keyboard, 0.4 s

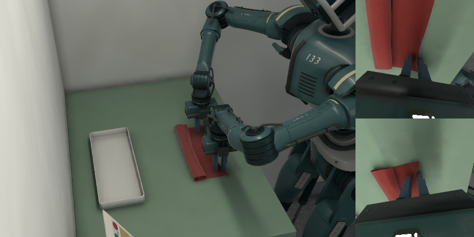R 56 1086 1516, 0 100 0, 98 0 21, 16. L 108 1086 1306, -1 100 1, 98 1 21, 17. Base. Camera 1099, -2 56 83, 100 3 0

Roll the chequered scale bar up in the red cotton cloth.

R> a7 s1 x12 L> a7 s1 x14
